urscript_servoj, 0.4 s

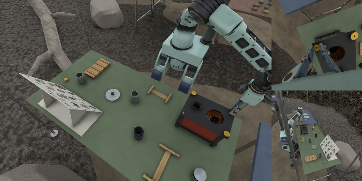R joints -17 51 60 99 -50 61 7, 303 427 190, -1 0 -100, 100 -6 -1, 25. Torso joints 356. Base. Camera 905 207 866, -50 -33 -80, -54 84 0
servoj([-0.2891, 0.8967, 1.0395, 1.7325, -0.8762, 1.0592, 0.1275])
rq_move(209)
set_torso([0.356])
set_base([0.000, 0.000, 0.0000])

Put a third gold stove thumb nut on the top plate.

servoj([-0.3811, 0.8075, 0.8789, 1.7362, -0.7403, 0.9728, 0.8480])
rq_move(230)
